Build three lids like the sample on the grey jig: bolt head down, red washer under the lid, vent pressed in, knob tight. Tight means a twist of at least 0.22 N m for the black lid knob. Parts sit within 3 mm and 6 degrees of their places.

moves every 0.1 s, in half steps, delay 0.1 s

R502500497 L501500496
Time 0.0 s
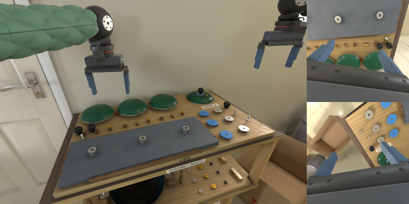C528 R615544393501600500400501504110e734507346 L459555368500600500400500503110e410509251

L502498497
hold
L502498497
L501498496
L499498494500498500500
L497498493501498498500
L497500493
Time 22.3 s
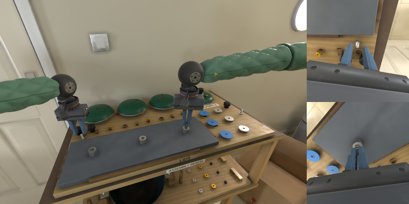C528 R530597374500600500401500516006e657531380 L415602372500600500400500494026e367526256

R504512498500498500500
R504508498
R503506499
hold
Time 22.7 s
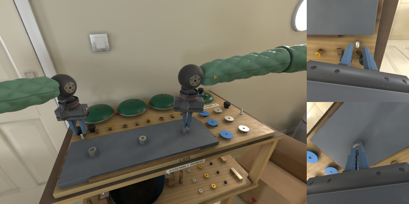C528 R530599374500600500401500515006e657533380 L415602372500600500400500494026e367526256

R501500498
hold
hold
L503516499
L504530501
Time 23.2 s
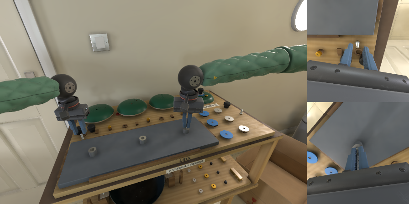C528 R530599374500600500401500515006e656533380 L415603372500600500400500494026e367527257

L503530499
L503518499502500501500
L504506498
L504500498
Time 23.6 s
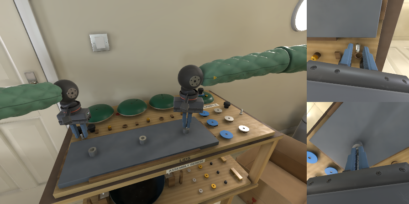C528 R530599374500600500401500515006e657533380 L415608373500600500400500494026e366529257

hold
R503498499500500500518 L501496498500500500474
hold
hold
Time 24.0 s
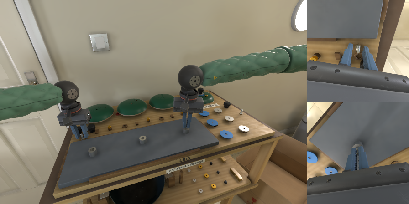C528 R530599374500600500401500515024e657533380 L415608372500600500400500494013e366529257

hold
hold
hold
R501496498500502500540 L503494499
R500482500500506500540 L504480498500498500500
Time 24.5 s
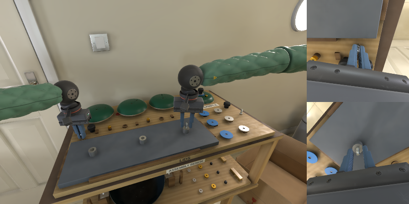C528 R530599374500600500401500516056e656533380 L415608372500600500400500494006e366529257

R497464505499514502540 L505462496500494500500
R489448517499522502526 L513444485500490500500e506480502
R477442533500528500500 L525438474499488502500e505478496
R464452553500532500500e446476512 L540446455499486502500e501486488
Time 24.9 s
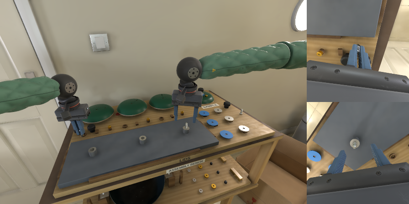C528 R527590378500600500404500529085e654528380 L417598370500600500401500488006e367525254

R451464568500534500500e435482516 L556462439500484500500e498494482
R446480575500536500500e429494519 L563476429500482500500e496498481
R444492578502538501500e425502521 L566484429498482499500e497500483
R445500581502538501500e420506521 L563492432498484499500e496502488
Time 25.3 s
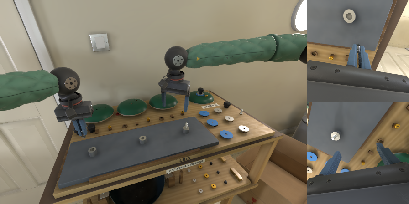C528 R516585393500600499415500553090e643525382 L429593356499600500403499476006e366523248

R446506579502536501500e419510520 L554500442498488499500e497502493
R444512578502536501500e416514520 L538512458500490500500
R444514578502536501500 L524520475500492500500
R444516578500538500500 L512516489
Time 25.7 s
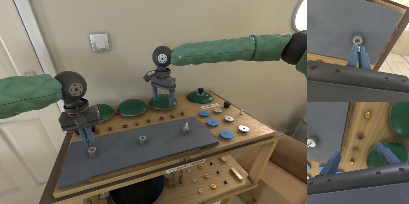C528 R504587410500600500432500573090e630525386 L437595347499600500405499468006e365523245

R444518578500538500500
R445520576502536501500
R445522576503536499500
R451522571503534499500e403524507
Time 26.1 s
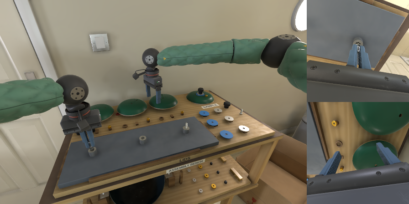C528 R492592427500600499454501589090e614529388 L438596347500600500405500468006e365524245

R458524561502532501500e412526505
R470526545502524501500
R481524528502516501500
R494514513502510501500
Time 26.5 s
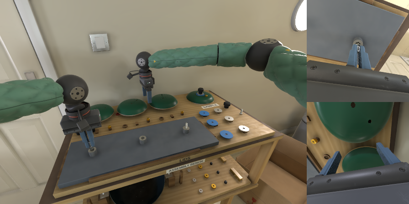C528 R485597437500600499470501596090e604531388 L438596347500600500405500468006e365524245

R501504503502504501500
hold
hold
L501504498500498500500
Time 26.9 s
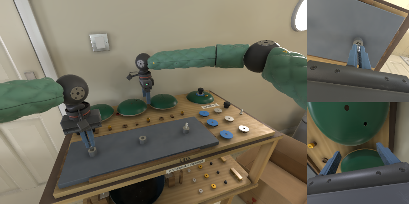C528 R485598437500600500472500596090e604532389 L438596347499600500405500468006e365524245

L501508498
L501510498
L504508498
L504508498
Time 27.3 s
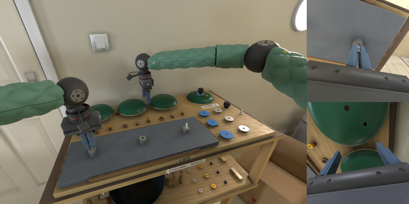C528 R485598437500600500472500596090e603532389 L438598347500600500406500467006e365525246

L503506499
hold
hold
L503500499500500500518
hold
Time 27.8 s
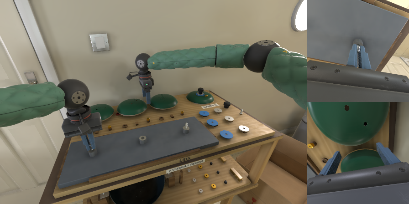C528 R485598437500600500472500596090e603532389 L438599347500600500406500467012e365525246

hold
hold
L502494497500500500540
R503496499 L503480499500508500540
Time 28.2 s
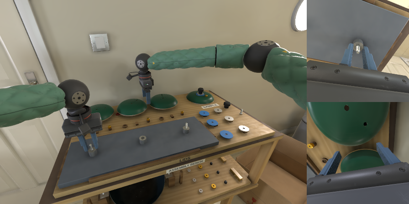C528 R485598437500600500472500596090e604532389 L438600347500600500406500467034e365525246

R501496498 L503466507500518500540
L504456522500528500526
L506454541500534500500e513480541
L508464563500542500500e520478562
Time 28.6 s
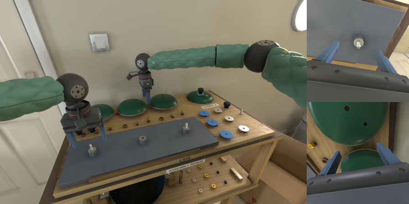C528 R485597437500600500472500596090e603532388 L438593350500600500402500481090e366522249

L507478578500544500500e522484573
L506492587500548500500e525496585
L505498585502548501500e526500583
L507502585502548501500e527504584
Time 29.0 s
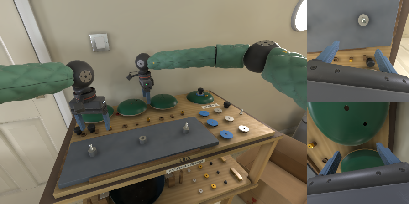C528 R485598437500600500472500596090e603532388 L439590369500600500402500518090e371519263

L508502583502546501500e530506584
L508502583500546500500e530510584
L507502585500548500500e531514582
L506502587502548501500e535516584
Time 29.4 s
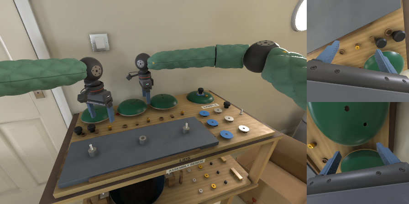C528 R485597437500600500472500596090e603531388 L440590387500600499413501550090e377518278

L506504587502548501500e537520584
L507502585503548499500e538522582
L507502585503548499500e540526580
L507504585502548501500e545528584
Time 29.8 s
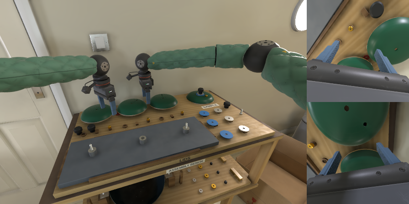C528 R485598437500600500472500596090e603531388 L441592405500600500435500576090e385520292

L506506584502546501500e546532582
L507510575502542501500e543536575
L505516567502538501500e540538569
L504522544502530501500e530538555
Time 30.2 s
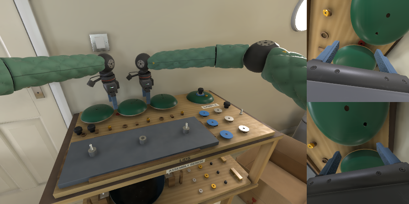C528 R485598437500600500472500596090e603531388 L442594421500600500462500593090e392524305

L502520526502522501500e522532539
L503512509500512500500
hold
hold
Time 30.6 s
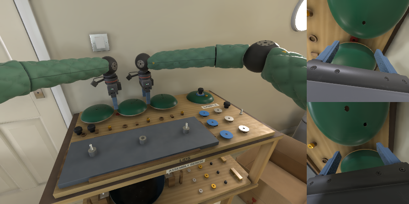C528 R485598437500600500472500596090e603531388 L442598425500600500472500596090e394526308

hold
hold
R501516498 L502514497
R501532498 L502532497
R501540498 L501540498
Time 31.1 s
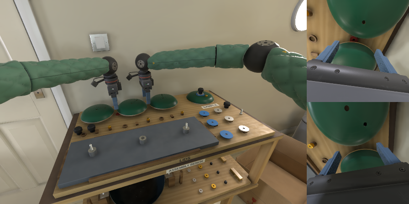C528 R485601437500600500472500596090e603533389 L442601425500600500472500596090e394528308

R501534498 L501534498
R499522497 L506520499e509522518
R496510495 L510508500
R493500495 L513500502
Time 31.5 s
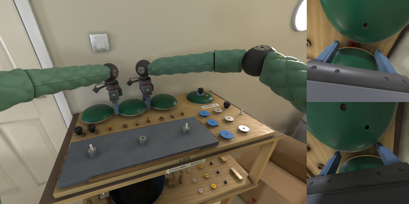C528 R484606437500600500472500596090e603536389 L442606425500600500472500596090e394530309

R492496494 L512496501
R493478495 L512480501
R493458493 L513460499501502498500
R495436487501506503500 L513436499501508498500e514492512
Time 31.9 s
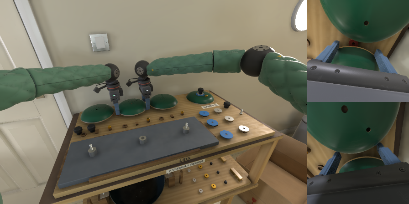C528 R484605437501600500472500596091e602534389 L443605425499600499472500596091e394528309

R499428473501512503500 L515426496501514498500e515486510
R508430450501518503500 L522430479501518498500
R513446424499522504500e513474495 L528446456499522497500
R518470403499524504500e522480496 L533470438499524497500
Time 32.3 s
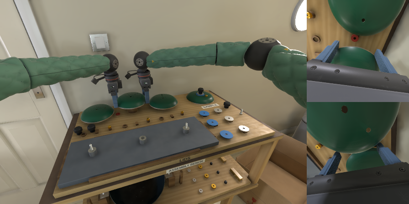C528 R486591428501600501483500599091e607526387 L444591421498600500483500598091e393523305

R520488397499522504500e523490499 L536490433501524496500
R521500395498522503500 L539504429501524496500
R519502394498522503500 L540504428499526497500
R519504394498522503500 L540504428499526497500e480516479
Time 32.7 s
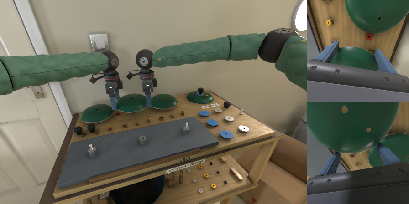C528 R491591407501600501500499600091e616521386 L449591407498600501499499600091e387523297

R519502394499522504500 L541502426498526496500e481512478
R519500394499522504500 L542502424498524496500e484514482
R518500396499522504500 L542502424498524496500e482516480
R517502398501522503500 L541504426498526496500e482518480
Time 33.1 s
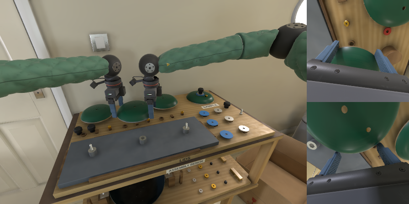C528 R496592388501600500515500599091e622517384 L454592394498600501513499599091e382522289

R515502396501522503500e493488495 L542504424498526496500e484518484
R515502396499520504500e491490496 L542504424498526496500e485516483
R516502399499520504500e489492498 L544504426498524496500
R514508408501518503500e483496500 L543510430497524498500
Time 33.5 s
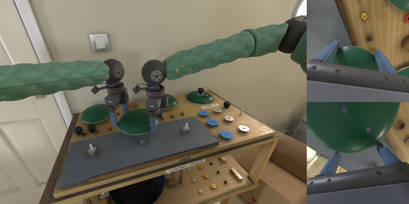C528 R500593367501600500531499595091e623512382 L460593379499600501529499596091e378523283

R510516422501516503500e481502504 L538516441497522498500
R503522446499512504500e477510506 L530524460498516496500
R499524470499508504500 L521526476498512496500
R495514489501504503500 L515516489
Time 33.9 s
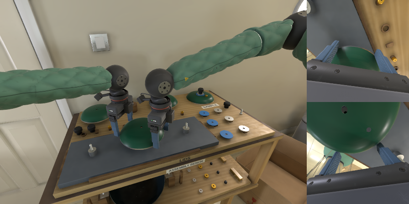C528 R503598352501600500543500590091e621511382 L465598370499600501541500591091e377525282

hold
L512498493
hold
hold
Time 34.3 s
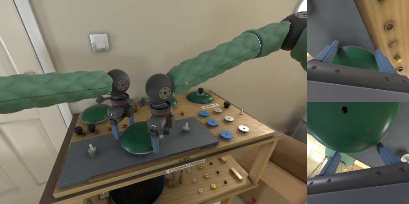C528 R503599352502600499544500590091e621511382 L465599369499600501542500591091e377525282

hold
R494510501 L511512495
R494524501 L511526495
R494530501 L511532495
R493526503 L511526495499502497500
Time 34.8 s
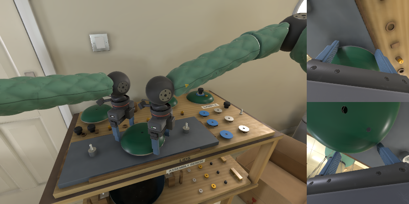C528 R503603352502600499544500590091e620513383 L465603369499600501542500591091e377528282

R494516501 L512518493
R496506499 L511508495
R502500497 L504502498
R508494496 L496496502
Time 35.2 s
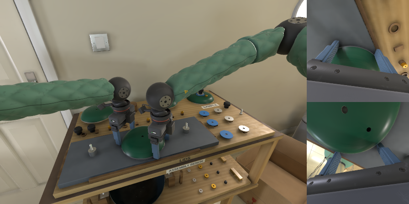C528 R503606351501600499544500590091e620515383 L465606369499600501542500591091e376529283

R509480497501494503500 L494480501499496497500
R507460497501490503500 L497460501498492499500e503490499
R503440499502482501500 L501438506500484500500e508480503
R501424503502478501500 L499426516500478500460e509476504
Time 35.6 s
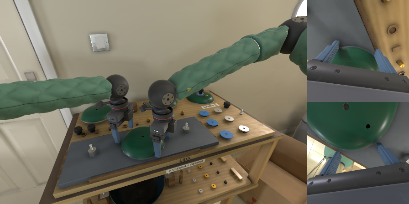C528 R504601351500600500539500592090e623512382 L464601370500600500539500592090e377526281

R499412509500472500500 L488422535500474500460e512478511
R499404516500470500500 L478430553500472500460e517482521
R498408528500468500500 L472456573500470500500e521492534
R494414544500468500500 L467482587500468500500e524502546
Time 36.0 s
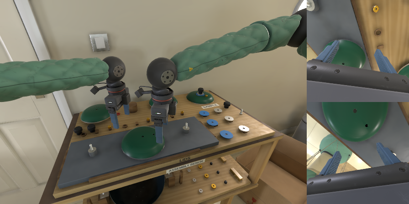C528 R503581355500600500517500599090e626507379 L459586381500600500518500598073e380520284

R489434563500468500500 L466508588500470500468e528512555
R486452577500470500500 L466520588502470501500e527518557
R486480580500470500500 L466530586502470501500e528524558
R487506579500468500500 L467536587502468501500e530530562
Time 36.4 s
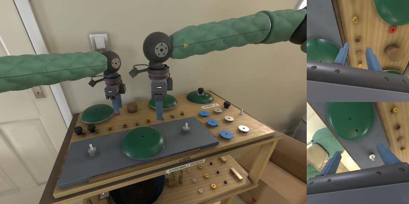C528 R501571368500600500497500600090e627508380 L453589398500600500498500600041e385521293

R493540553500470500500 L468540582502470501500e532534563
R497560529502474501500 L469544581502470501500e534536564
R500560507502480501500 L474548570502472501500e531538557
R502544501502486501500 L478548557502474501500e530538555
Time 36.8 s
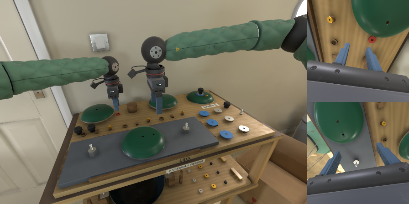C528 R499580378500600500477500597090e626516383 L446598415501600499477501597041e390526303

R502522497 L487542537502480501500
L494534520502486501500
R502498497500500500500 L498520506
hold
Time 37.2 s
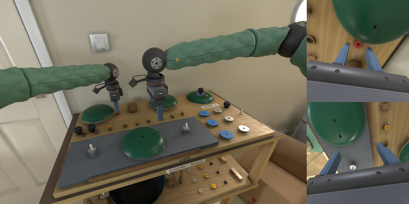C528 R499584378500600500472500596090e626517384 L443606422500600500464500593041e393529307

L503498499
hold
hold
hold
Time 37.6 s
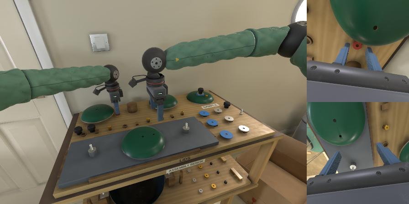C528 R499584378500600500472500596090e626517384 L443607422500600500464500593041e393530307

L502506497500508500500
L502512497500518500500
L502516497500524500500
L504514498500522500500
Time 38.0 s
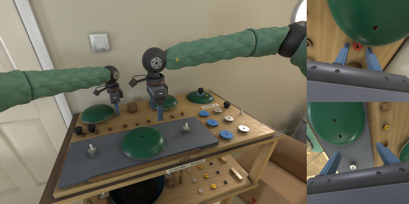C528 R499584378500600500472500596090e625517384 L443609422500600500472500596041e392531307

L504512498502514501500
L504508498
hold
hold
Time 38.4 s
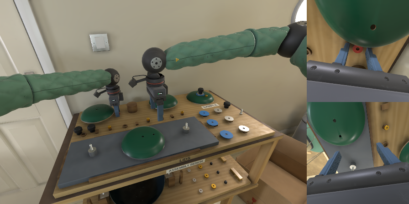C528 R499584378500600500472500596090e625517384 L443612422500600501481499598041e392533307

L503498499500500500480
hold
hold
hold
hold
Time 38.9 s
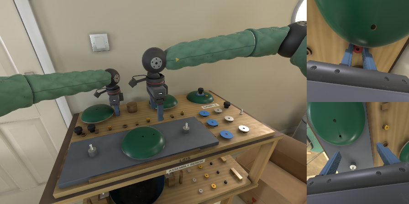C528 R499584378500600500472500596090e625518384 L443612422500600500481500598024e392533307

hold
L501494498500500500497
L501478498500498500497e511498512
R502498501 L501456496500496500497
R499500516 L498432489500494500500
R491502535 L491420477500492500500
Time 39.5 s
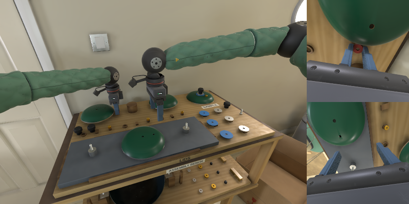C528 R499584378500600500472500596090e625518384 L443606422500600500479500598024e392529306

R480506554 L479424456500490500500e483480472
R468510568 L467434434500488500500e471478451
R454512575 L461458415500488500500
R443512577e422528512 L460478402499488502500
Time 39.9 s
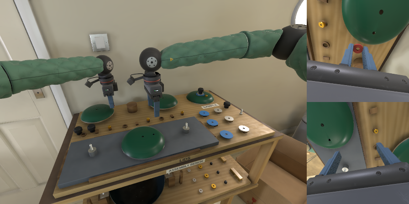C528 R493586391500600500472500596090e619521386 L438592412500600501471499596024e384523293

R430510574e409524508 L463492398499490502500
R425510567 L470492395500490500500
R421510560 L480494392498488499500e457520422
R416508556 L486492389498488499500e462514421
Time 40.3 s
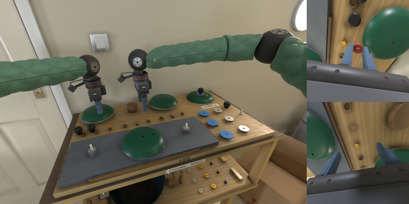C528 R479589406501600499472501596090e602524386 L430590391500600501464499593024e374524274

R410510550 L498492390497488501500e467514424
R410512543 L507492391497488501500e471518429
R407512541 L520492393498488499500e475520434
R406514538 L532492393500490500500e478520437
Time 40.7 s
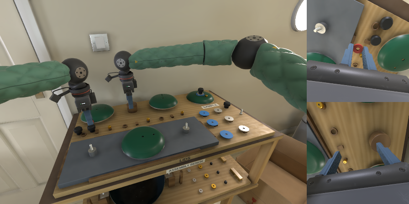C528 R457592418500600499472501596090e581529385 L430589365500600500455500589024e367526255

R413516528 L538498405500490500500e486520454
R424518523 L540504421497490501500e488516465
R442518518 L532516447497492501500
R463520511 L523524470
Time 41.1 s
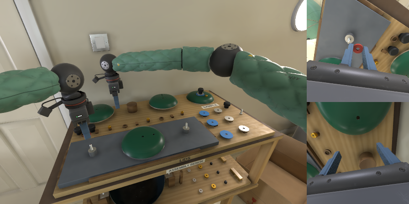C528 R441596423501600499472501596090e562534380 L436590349500600500449499586024e364528246

R482512505 L513518487498498499500
hold
R502496497
hold
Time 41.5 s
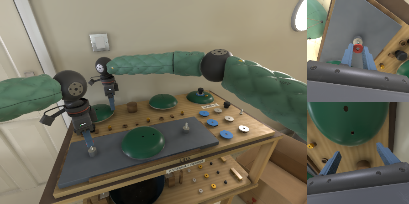C528 R438598424500600500472500596090e559536380 L438593347500600500448500586024e364529246

hold
hold
L501504498
L504508498
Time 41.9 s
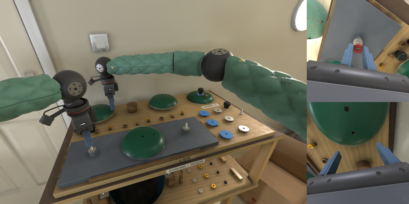C528 R438598424500600500472500596090e559536379 L438593347500600500448500586024e364530246

L504510498
L503508499
L501508498
L501508498
